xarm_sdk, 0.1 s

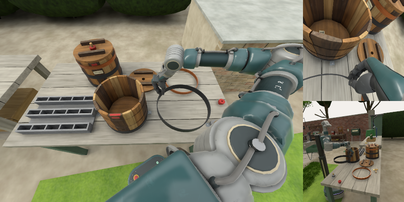R 382 -272 154, -34 -13 -93, 88 31 -37, 0, tips 15 42 124, 23 53 125, 7 55 124, -10 41 58, -21 41 52. Base. Head -31 58. Camera 111 -42 631, 45 -27 -85, -52 -85 0
arm.set_servo_cartesian([382.3, -272.4, 154.1, -158.4, 0.4, 109.6])
arm.set_gripper_position(0)
arm.move_thumb(15.1, 42.1, 123.9)
arm.move_index(23.3, 52.8, 124.7)
arm.move_middle(6.5, 54.9, 124.4)
arm.move_ring(-9.5, 41.3, 57.5)
arm.move_little(-21.3, 40.6, 52.4)
base.move(0.0, 0.0, 0.0)
head.move(-31.4, 57.8)

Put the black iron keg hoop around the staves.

arm.set_servo_cartesian([386.7, -261.3, 207.7, -157.0, 0.0, 118.1])
arm.move_thumb(25.9, 95.3, 79.0)
arm.move_index(15.9, 24.0, 106.9)
arm.move_middle(3.3, 27.0, 105.4)
arm.move_ring(-10.5, 42.1, 55.9)
arm.move_little(-21.3, 41.7, 50.8)
base.move(0.0, -0.1, 0.0)
